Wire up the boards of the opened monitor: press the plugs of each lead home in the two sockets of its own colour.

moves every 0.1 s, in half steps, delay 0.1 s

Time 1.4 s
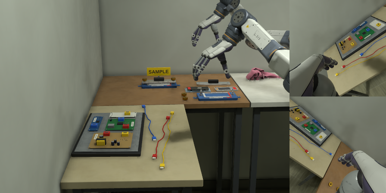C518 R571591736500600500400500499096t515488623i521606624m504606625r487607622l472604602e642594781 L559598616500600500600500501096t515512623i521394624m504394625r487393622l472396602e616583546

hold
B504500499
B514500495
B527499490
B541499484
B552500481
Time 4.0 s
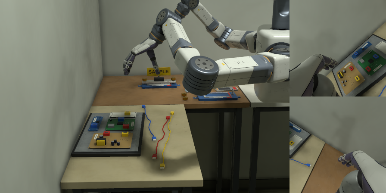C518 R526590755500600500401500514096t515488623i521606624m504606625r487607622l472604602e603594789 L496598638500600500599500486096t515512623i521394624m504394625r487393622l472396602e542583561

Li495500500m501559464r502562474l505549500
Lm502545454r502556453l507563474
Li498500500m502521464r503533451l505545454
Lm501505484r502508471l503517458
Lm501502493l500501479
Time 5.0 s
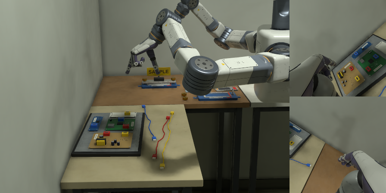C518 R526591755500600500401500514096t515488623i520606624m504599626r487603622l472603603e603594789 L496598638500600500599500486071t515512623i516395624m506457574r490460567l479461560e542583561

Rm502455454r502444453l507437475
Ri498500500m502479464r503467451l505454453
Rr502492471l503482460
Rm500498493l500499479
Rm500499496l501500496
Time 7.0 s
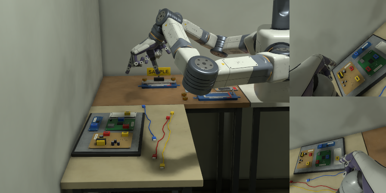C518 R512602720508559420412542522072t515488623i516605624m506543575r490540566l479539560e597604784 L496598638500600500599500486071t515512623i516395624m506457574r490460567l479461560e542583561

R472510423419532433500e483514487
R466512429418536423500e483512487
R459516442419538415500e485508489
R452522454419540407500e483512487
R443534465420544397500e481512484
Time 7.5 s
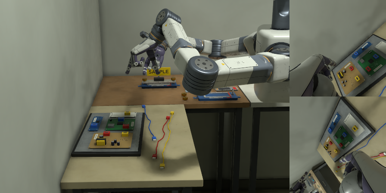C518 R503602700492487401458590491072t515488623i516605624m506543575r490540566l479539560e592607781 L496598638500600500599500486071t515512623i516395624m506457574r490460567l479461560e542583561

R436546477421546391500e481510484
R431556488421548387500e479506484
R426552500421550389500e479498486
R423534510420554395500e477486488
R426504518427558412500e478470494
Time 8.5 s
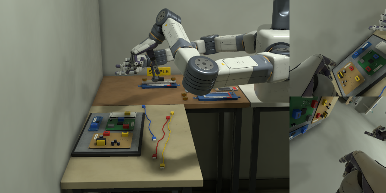C518 R466612706400509501499499400072t515488623i516605624m506543575r490540566l479539560e582599776 L496598638500600500599500486071t515512623i516395624m506457574r490460567l479461560e542583561

R496510544456554448500e494448502
R508518545460554451500e496446502
R518522548464556451500e496446502
R528526550468556453500e500450500 Le502498500
R536526551473554458500e502450500
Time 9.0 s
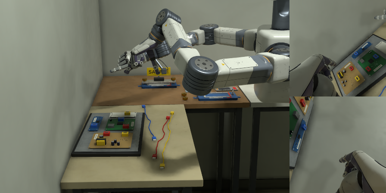C518 R469618719425557533446475419072t515488623i516605624m506543575r490540566l479539560e580586776 L496598638500600500599500486071t515512623i516395624m506457574r490460567l479461560e542583561

R542526552477554462500e504452500
R546522550481552466500e506456500
R548520546484550471500e502460496
R549516542486546473500e508464501
R545512538490540477500e506466498
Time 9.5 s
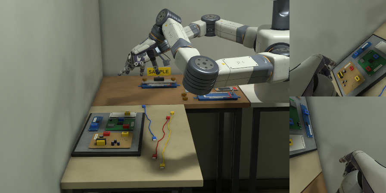C518 R482625732464582545411485457072t515488623i516605624m506543575r490540566l479539560e581575776 L496598638500600500599500486071t515512623i516395624m506457574r490460567l479461560e542583561

R543510534492536481500e506470498
R538506527495532486500e504476498
R532504521497526488500e502484498
R525502516499520490500e502488498
R517502511499514492500e502488498
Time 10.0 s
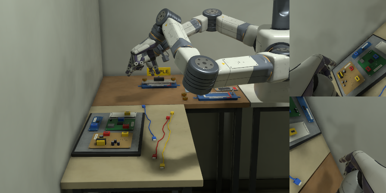C518 R493627739490588546401496485072t515488623i516605624m506543575r490540566l479539560e583569776 L496598638500600500599500486071t515512623i516395624m506457574r490460566l479461560e542583561

R509500507
R502500502
hold
hold
R500502500502500500500t500501500i500499500 L500506500498500500500t500499500i500501500
R500506500 L502510500496498500500
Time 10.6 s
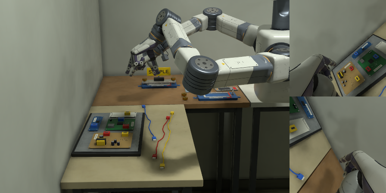C518 R495627741494589546401499490072t515488623i516605624m506543575r490540566l479539560e583567776 L496598638500600500599500486071t515512623i516395624m506457574r490460567l479461560e542583561

R500510500504500500500t500505501i500496501m500500499r500500499l500500499 L504520502492498499500t500495501i500504501r500500499l500500499
R500514500504500500500i500495501 L506526504488496501500i500505501
R500518498506498500500t500504501 L507534507484496501500t500496501
R500520498506498500500t500504501i499496501 L507536507484496501500t500496501i500504501
R500520498506498500500t500507501i499494501 L507538507484496499500t500493501i500506501
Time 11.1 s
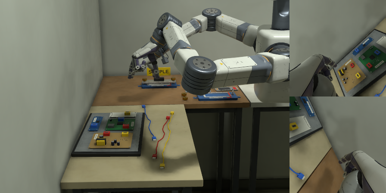C518 R495630741493587549401499489064t515492624i516600625m506543574r490540566l479539559e582568775 L497604639500600492599499488064t515508624i516400625m506457574r490460566l479461559e540584564

R500520498506500500500t500505500r500500501l500500501 L508538505484494501500t500495500
R500520498508500501500t500504500i500496500 L508538505482494501500t499496500i499504500e493492517
R500520500508498501500t499500500i501500500 L508538505482496501500t499500500e492482519
R500520500506498500500t500506501i501495501m500500499r500500499l500500499 L507536507484496501500t500494501i500506501m500500499r500500499l500500499e495472516
R500520498506498500500t500504500i500497500m500500501r499500500l501500500 L507538507484496501500t500496500i500503500m500500501r500500501l500500501e494472520
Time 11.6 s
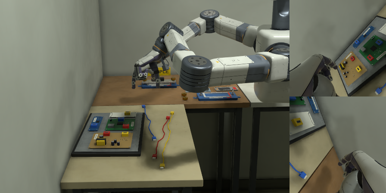C518 R495635741493584554401499488055t515499625i515594626m506543574r490540566l479539560e580570774 L499613639500597477600498493054t515501625i515407626m506457574r490460566l479461559e538583568

R502522498506500500500t500503499i499498499m500500501 L508540505484494499500t500497500m500500501r500500501l500500501e494472522
R498518498506498502500t500506499i499495499 L506536504484494499500t500494499i500506499l500500501e492476529
R500522500506498500500t500502500i500499500m500500499 L508538505484494501500t500499500i500501500m500500499r500500499e494474530
R500522500508498501500t500509500i500492500m500500497r500500497l500500498 L508538505482496501500t500493500i500506500m500500497r500500497l500500498e493474532
R500520500508500501500t500505500i500496500m501500500r501500500l500499500 L507538507484496501500t500497500m500499500r499500500l500500499e493478536
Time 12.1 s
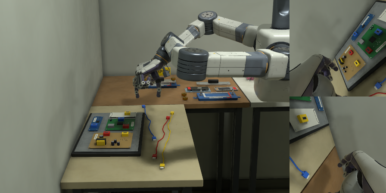C518 R495640740491581558401499487045t515506624i515588626m506543575r490540566l479539560e577572772 L501623640501593463600498498044t515494625i515414626m506457574r490460566l479461560e537576575

R500516500506500500500t500509500i500492500m500500501 L507536507484496499500t500491500i500509500m500500501r500500501l501500500e493478540
R500520498506500500500t500503500i500498500m500500501r500500501l500500501 L508540505484494499500t500498500i500501500m500500501r500500501l500500501e494478544
R500520498506498500500t501507500i501493500m500500498r500501498l500501498 L506538504484494501500t500493499i500506499m500500498r500499498l500499499e494480546
R500520500508498501500t500502500i500495500m500501500r500501500l500501500 L505538506484496501500t500498500m500500501r500499500l500500501e494484548
R500520500508498501500t500503500i500495500m500500501 L507540507484496501500t500492500i500505500m500500501r500500501e496484550
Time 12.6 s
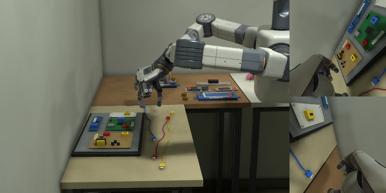C518 R495644740491577563401499486034t515514624i515581626m506543574r490540566l479539560e575574771 L503632641503587451600497502035t515488625i515419626m506457574r490460566l479461559e535571585

R500522498506500500500t500503500i500495500r500500501 L508542505484496501500t500497500i500505500l500500501
R500522500506500500500t500504500i500494500 L508542505482494501500t500496500
R500526500506500500500t500504500i500494500 L508552505482494499500t500496500i500505500
R500532500508498501500t500504500i500494500 L506560504482496501500t500496500i500505500
R500536498508498501500t500504500 L506566504484496501500t500495500
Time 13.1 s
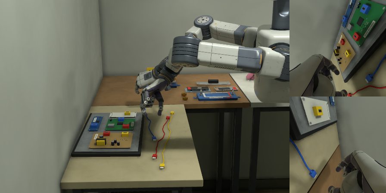C518 R495650740490573567401500485023t515519625i515572626m506543574r490540566l479540560e573577768 L505644642506578437600499507024t515481625i515427625m506457574r490460566l478461560e534573597

R500532498506498502500t500504500i500497500e487512487 L506564504484496501500t500495500i500505500e498538548
R500526500504500500500t500505500 L504550502488496499500t500495500e499532534
R500516500502500500500t500503499i500496499 L504532502494498500500t500496499i500504499m500500499r500500499e500522522
Rt500507499i501491498m500500498r500500498l500500498 L502516500t500499500i500501500m500499500r499500500
Rt500501500i499500500m500501500r499500500l500499500 Lt500499500m500499500
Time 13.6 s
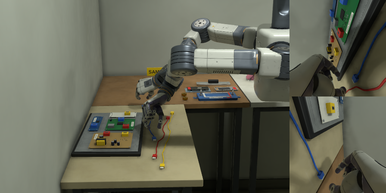C518 R495657741489570571401500484015t515525624i515567626m506543574r490540566l479540560e570580766 L506657642508570429599500511014t515474624i515433625m506457574r490460566l478461560e533582607

Rr500500501 L500498500500500500500m500500501
Rm500500501 L500500500
R500502500 L500502500r501500500
R500508500 L500506500
R500514500 L500514500
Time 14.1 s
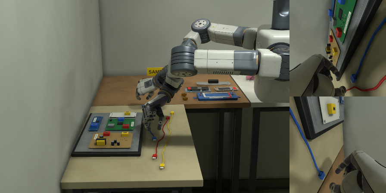C518 R495658740489570571401500484014t515527624i515567626m506544574r490540566l478539560e570581766 L506658642508570429599500511013t515473624i516433625m506456575r490460566l478461560e533582607

R502526500 L500526500
R502536500 L498534500
R500538500 L500536500
R500532500 L500532500
R500522500 L500522500
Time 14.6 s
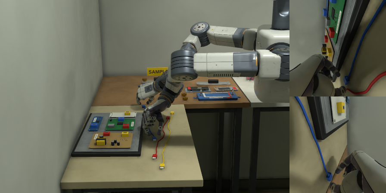C518 R495664740489570571401500484014t515527624i515567626m506544574r490540566l478539560e569585765 L506664642508570429599500511013t515473624i516433625m506456575r490460566l478461560e533587608

R502514498 L500514500
hold
R500502500
Rt501506500i501494500 L500502500t500495500i500505500
hold
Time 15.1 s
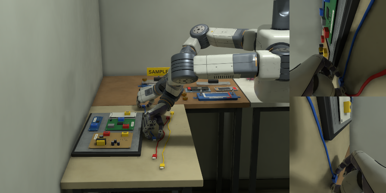C518 R495668740489570571401500484014t514526624i515567626m506544574r490540566l478539560e568587764 L506668642508570429599500511013t515473624i515433626m506456575r490460566l478461560e534589609

Ri501493500 Lt500495500i500506500
Rt500505500i501492500 Lt500495500i500506500
Rt500504500i501493499 Lt501495500i501507500
Rt500502500i501493499 Lt500495500i501507500
Rt500505498i501492497m500500499r500500499 Lt500497499i501506498m500500499
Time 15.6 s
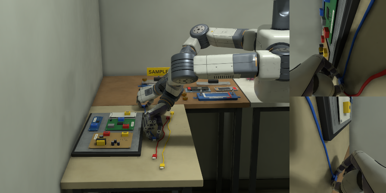C518 R495667740488570571401500484005t515533625i515561627m506543574r490540566l478539560e568587764 L506667642508570429599500511004t515467625i515438627m506456575r490460566l478461560e534589609

Rt501511496i502487495m500500497r500500497l501501498 Lt501492497i502511496m500500498r500500498l501500498
Rt502515495i503483494l501501497 Lt502487495i503515494m500500497r500500497
Ri503485494m500500497r500500497 Lt502485495i503515495m500500497l501500497
Ri503485495m500500497r500500497l501500497 Li503515495m500500497r500500497
Rm500500497 Lm500500497r500500497l501500497
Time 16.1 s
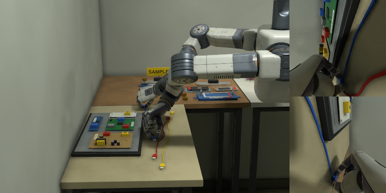C518 R495667740488570571401500484003t515533624i516559626m506544571r490540563l479539557e568587764 L506667642508570429599500511002t515466624i516440626m506456572r490460564l479461558e534589609

Ri502485495m500500497r500500497l500500498 Lm500500497
Rm500500497r500500497l500500498 Li502516494m500500497r500500497l500500498
Lm500500497l500500498
Rm500500497r499501497l500501498 Lm500500497r499500497l500500498
R500496500 L500496502502500500500
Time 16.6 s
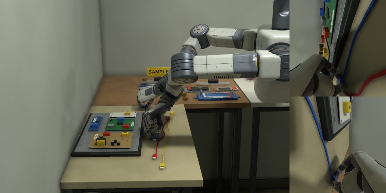C518 R495667740488570571401500484003t515533624i516559626m506544567r491540559l479539553e568587764 L506668642508570429599500511003t515466624i516440626m506456567r491460559l479460554e534589609

R500488498496500500500 L500486502504500500500m500500497r500499498l500499498
R497472494490500499500t502512496i502487496m500501498r500501498l500501499 L494470503510500501500t501488496i502513496m500500497
R495458488482502499500t501508498i501492498m500501498 L488458505518500501500t501492498i501508498
R492450479474502498500t501507498i501493498r500502499e513466515 L475450506526502502500t501493498i501507498m500499499r499498500l500499500e499456460
R486446471468502499500m500500501r500501501 L465448507530504502500m500499501
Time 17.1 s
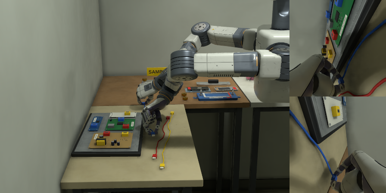C518 R495663739489574566401499485004t515533624i516559626m506545564r490542556l478541552e570584766 L505663643507574434599500510003t515466624i515440626m507456563r491459557l479460552e533586605

R483446464464502499500l500500501 L455446508536504503500m500500501
R481450462462504497500t501507498 L451450508538504501500
R479450462462504497500 L447450508538504501500
R479454462462502497500 L449456508538504503500
R479462460460502499500 L447462510540504503500
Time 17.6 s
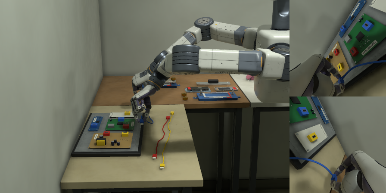C518 R490650729492591540401496488005t515533624i516559626m507545565r490543557l478541552e573578769 L494650647505591459600498507003t515466624i515440626m507456564r490458557l478459552e534577591

R477472458460502499500e500496500 L445472510540504503500
R478484456462504497500 L443484511538502503500
R476492452462504497500 L439492511538502503500t501492498i501509498m500500501l500500501
R476500450462502499500 L441500513538504503500t501491497i502510497l501500500e506520470
R476500452460502499500 L439500513540504503500t501489497i502512496m500499499r500499499l500500499
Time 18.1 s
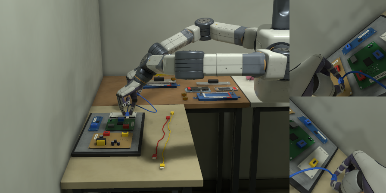C518 R484644715494600504400495493005t515533624i516559626m507545565r490543557l478541552e573579769 L477644651502600495600498503003t515466624i515440626m507456565r490458557l478459552e535579580

R478500452460504499500 L441500513540504503500t501488496i502513495
R476500452460504499500 L441502513540504503500t502486496i502514495
R476502450462502499500 L439502513538504503500t502485495i502515495m500500499
R476502450462502499500 L439504515538504503500r500500499
R478504452460502497500e485528483 L441504515540504503500
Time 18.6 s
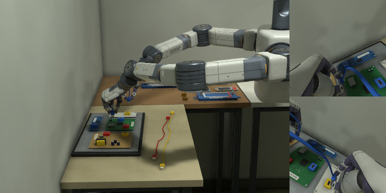C518 R478644702495596473400494496005t515533624i516559626m507545565r490543557l478541552e570586767 L463644656500597526600500499003t515466624i516441626m507455563r490457557l478459551e536587575

R478508452460502497500 L443508515540504503500
R478514454464504499500 L445516514536502503500
R481528458466504499500 L449528514534502503500
R483536464470502500500 L455536512530502502500
R486542473474502500500t501508498l501500500 L463542509526502502500
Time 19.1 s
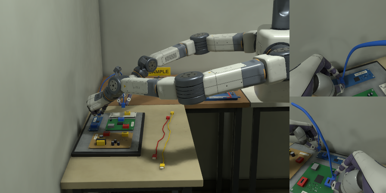C518 R472647688496580441400495501005t515533624i516559626m507545565r490543557l478541552e567596762 L447647661500581558600503496003t515466624i516440626m507455563r490457556l478459551e536598579

R490534479482502499500t501507498 L473536506520502502500t501487496i502513495
R495524488488502499500 L484524503512500503500t501492498i501509497
R497510492 L492510501i501508498
R500506498 Lt501493498i501507498m500500501r500500501l501500501
hold
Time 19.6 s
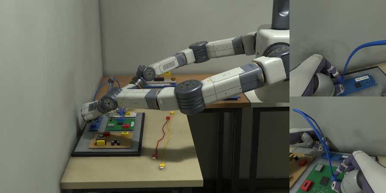C518 R470654684495573432400496503005t515533624i516559626m507545565r490543558l479541552e567605758 L442653662500574567600504496004t515466624i515440626m507455563r490457556l478459551e537608586

Lm500501502
Lr500500501
L500502500498500498500
R500502500502500500500 L500504502496502496500
R500506500 L500508504496502496500
R500510498502502502500 L500510502496500496500
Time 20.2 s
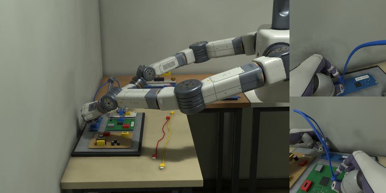C518 R470654684495573432400496503005t515533624i516559626m507545565r490543558l479541552e567605758 L442654663501575566600503496003t515466624i515440626m507456565r490457558l479459552e537608587

R500512498 L500512502496500498500
R500510498 L500510500
R500508500 L500508500
R500508500t500508498 L500508500
R500508500t500509498i501491497 Lt501492498i502509498
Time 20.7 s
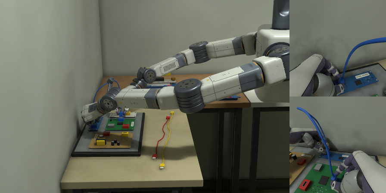C518 R470655684494573432400495504005t516533624i516559626m507545565r490543558l479541552e566606758 L443656663502576565600501495003t515466624i515440626m507456565r490457558l479459552e537609589

Rt501511497i502489496m500500499r500500499l500500499 L500508500t501490497i502511497m500499499r500500499
Rt501512497i502488496 Lt501489497i502512496l500500499
Rt500514496i502487496m500500498 Lt500488496i501514495m500499498r500500498
Rt500515495i502486495r500501499 Lt500486496i502515495
hold
